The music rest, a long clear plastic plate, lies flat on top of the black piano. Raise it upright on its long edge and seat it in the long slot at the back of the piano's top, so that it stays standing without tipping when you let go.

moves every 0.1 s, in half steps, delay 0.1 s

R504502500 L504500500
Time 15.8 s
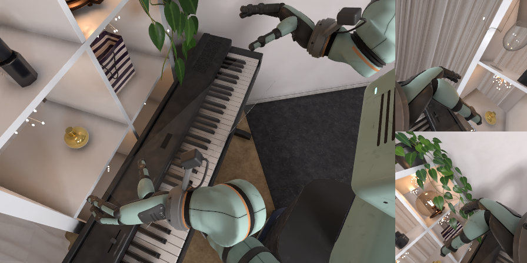C560 R520573347402517496495495600080t513490603i518589604m503590605e616567379 L459597281439536571575500566081t513510603i518411604m503411605e503655274

R503506505495500496500t500506501i500494501m500494500 L505504504498500501500t500494501i500506501m500506500
R509516513487500488500t500511501i500489501m500488500 L513508512495500503500t500489501i500511501m500512500
R514532522472500476500t500511501i500488501m500488500 L521516523488500504500t500489501i500512501m500512500
R515550530454500463500t500512500i500489500m500488500 L526526534483500502500t500488500i500511500m500512500
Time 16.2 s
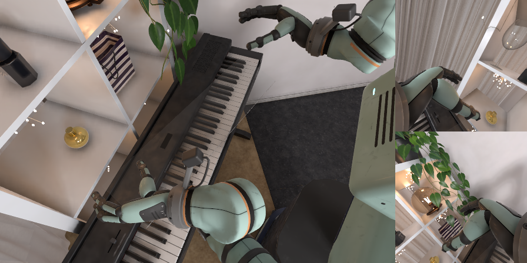C560 R520576348403523495495502600071t513497605i518580606m503582605e617568379 L460599282438537569575502566071t513503605i518420606m503419605e503656273

R517560529440500457500t500511500i500489500m500488500 L527532540479502502500t500489500i500511500m500512500
R519562524434500459500t500512500i500489500m500488500 L528534542479502502500t500488500i500511500m500512500
R521562519432502463500t500502500i500500499m500499500 L527536540479502502500t500498500i500500499m500501500
R522560516431504466500t500511499i500495499m500497499 L527536540479504502500t500490499i500505499m500503499e495526469
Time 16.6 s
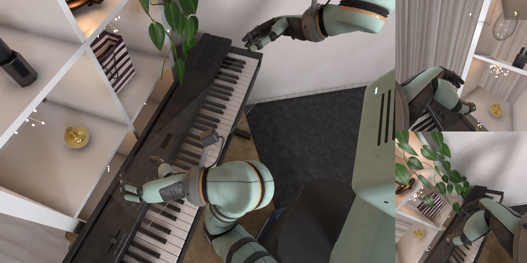C560 R524590354413546479503547588045t513510605i518567606m503568605e623574382 L465606291438546563575514564045t513490605i518433606m503433605e507661270

R523558515432508467500t500501500i500497500m500497500 L529536539479504504500t500499500i500503500m500503500
R525558514433512469500t500504500i500495500m500495500 L529536539480504506500t500496500i500505500m500505500
R527558513432516467500t500502500i500498500m500499500 L531536538480504506500t500497500m500501500
R525558514432518467500t501514498i500492499m500497499e483516511 L531536538480506506500t501484497i500509499m500504499
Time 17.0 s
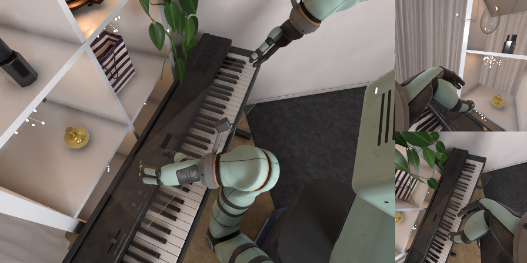C560 R528603356423549460525581553038t513514605i518564605m503565605e627580384 L471614299437553557576526560038t513486605i518436605m504435605e509666266

R525558514434520467500t500501500i500499500m500498500 L533536537480506506500t500499500i500501500m500501500
R527558513435522466500t500506499i500495500m500496500 L532536536481506507500t500495499i500504500m500504500
R527558513437522465500t500494501i500503501m500500501 L533536537484508508500t499507501i500496501m500500501
R525558514439524464500 L533538537484508508500e485512476
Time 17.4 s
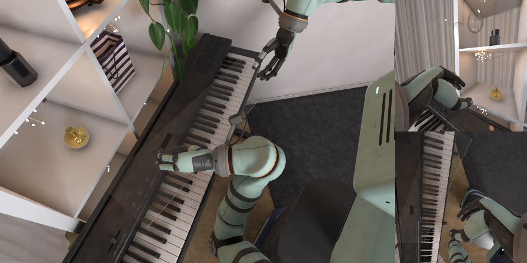C560 R534615358427545448552586502028t513520604i518560605m503562605e629585385 L477622307436558551576539552028t513480604i518440605m504438605e511670263

R527558513439524464500m500501500 L533538535482508509500i500497500e482508478
R529558512440524461500 L533536535482508509500
R530558514440524461500 L533536535483508511500
R527560513440524461500 L533538535483510511500
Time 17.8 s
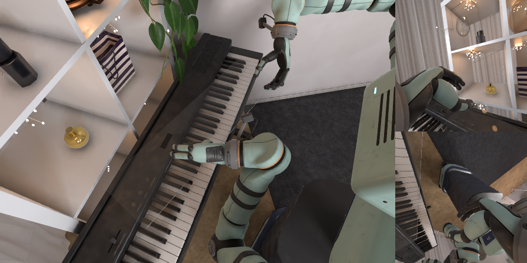C560 R539627361429540442569557455034t513516605i518563606m503563605e629591387 L484630314434559547576550542035t512484604i518437605m504437606e510672261

R527560513439522464500e469530514 L535538534485510510500
R529560512439522464500 L534538532486510512500
R529560512439524464500 L534538532484512513500
R530560514438524467500 L534538532484512513500e477492485
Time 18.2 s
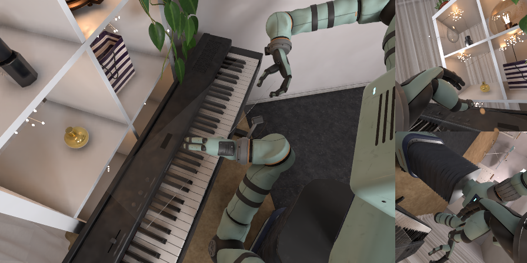C560 R544640364429531437568508427034t513516605i518563606m503563605e628597389 L491638322432558545573562530035t512484604i518437605m504437606e510673259

R530560514435524470500 L537540533485512514500
R528564515434526473500 L537538533485512514500
R527566518435528475500 L536538531485514514500
R524564521435532479500 L536538531486514516500
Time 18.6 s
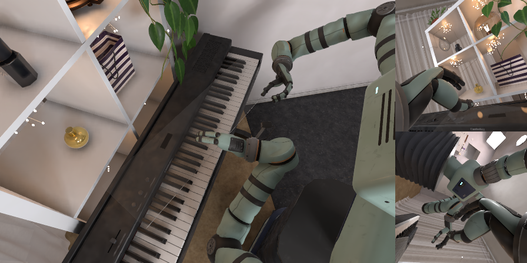C560 R550653367422518440548456425035t513516605i518563606m503563605e626607391 L498647329429556544567573516035t512484604i518437605m504437606e509672258

R523566522435536484500 L537540528486514516500
R522570525436540490500 L537540528486514516500e477484503
R519572528440544492500 L537540528485516519500
R516574532443550493500 L537540528486516521500
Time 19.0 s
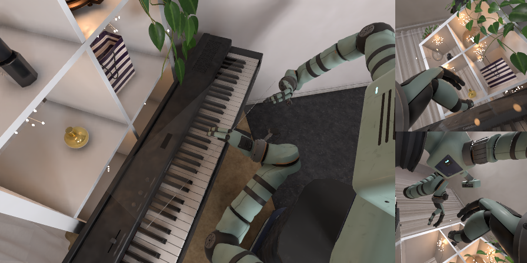C560 R553667373409502459522418447035t513516605i518563606m503563605e626622390 L505655335427551545557582501035t512484604i518437605m504437606e507670260

R512576532446554496500e490576485 L537538528486516521500
R507578535449558497500e486576480 L537538528484516522500
R502576535455558496500e485568479 L534538527486516521500
R499568530463552494500 L532534524488514520500
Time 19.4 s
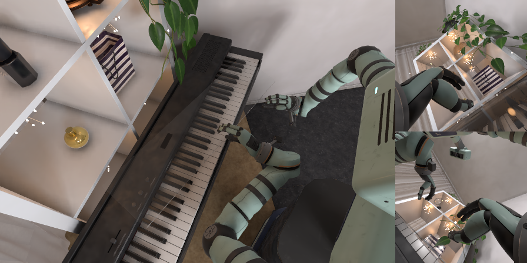C560 R555683382400497499503402479035t513516605i518563606m503563605e626639387 L513663342424543549542590485035t512484604i518437605m504437606e506667263

R498554521472540494500 L524526517489512514500
R496536513482528496500 L515518512493508508500
R496518506492516497500 L510510506496504505500
R498508501497506499500
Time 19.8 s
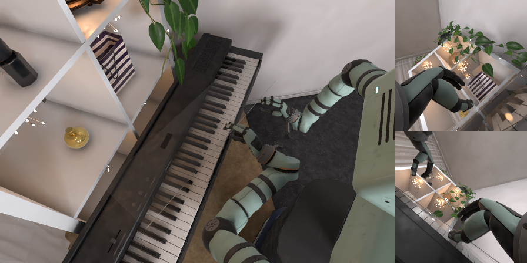C560 R554693388403503526496400497035t513516605i518563606m503563605e625649383 L517668345424539552531592477035t512484604i518437605m504437606e506665266

hold
hold
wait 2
R504502500 L503502501
L505502502
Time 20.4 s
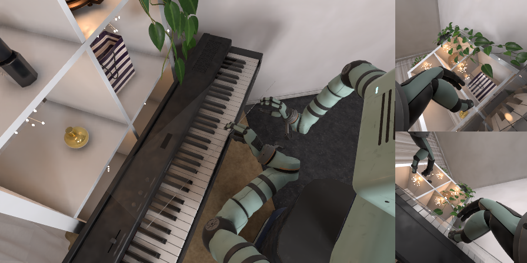C560 R554694388404503527496400497035t513516605i518563606m503563605e625650382 L517668345424539552531592476035t512484604i518437605m504437606e506665266

R504502500
hold
hold
R499502503t500502500i500498500
R483498515t500506500i500494500m500495500
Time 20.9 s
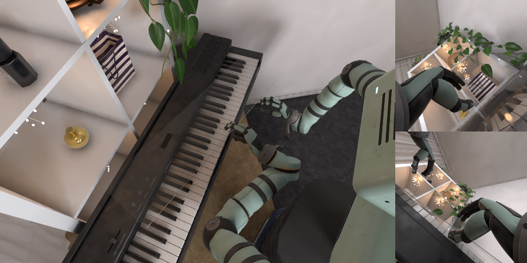C560 R554694388404503527496400497035t513516605i518563606m503563605e625650382 L518668345424539552531592476035t512484604i518437605m504437606e506665266

R465494529
R463492533t499506500i500494500m500495500
R471492526t499505500i500493500m500495500
R485496514t500505500i500494500m500495500
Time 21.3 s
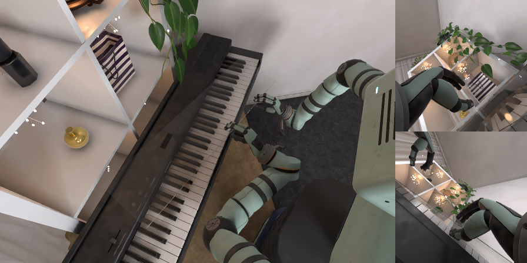C560 R548693393404503527496400497024t513521605i518557606m503558605e620649383 L518668345424539552531592476035t512484604i518437605m504437606e506665266

Rt500505500i500493500m500495500
Rt500505500i500493500m500495500
Rt500505500i500493500m500495500
Rt500505500i500493499m500495500
